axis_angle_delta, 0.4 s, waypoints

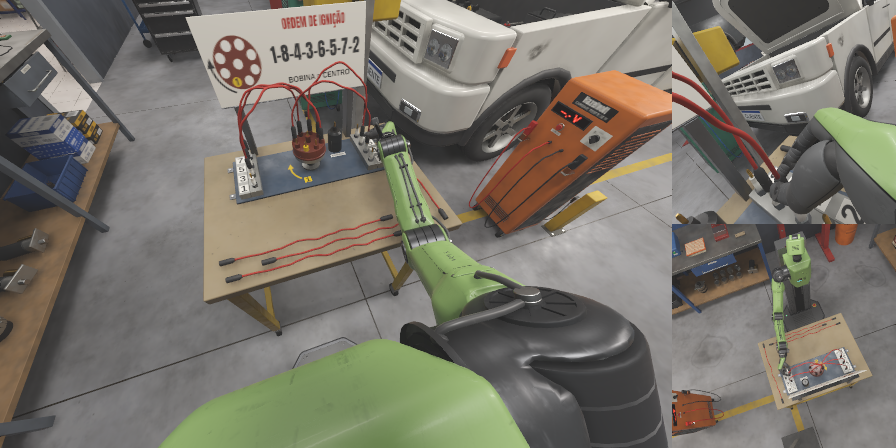R 761 -358 120, 79 32 -52, 40 -91 5, 1, tips 16 35 123, 16 56 125, 7 44 69, -10 40 61. Base. Head -18 56. Camera 117 -22 600, 53 -17 -83, -31 -95 0

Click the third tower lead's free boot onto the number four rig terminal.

position: -0.1 0.3 -2.0; rotation: 0.24 0.05 0.97 0.7; gripper: 0.0; thumb: 0.5 3.4 -1.7; index: 0.7 -3.4 -1.9; middle: 0.0 0.0 -0.5; ring: 0.0 0.1 -0.4
base: 0.0 0.0 0.0
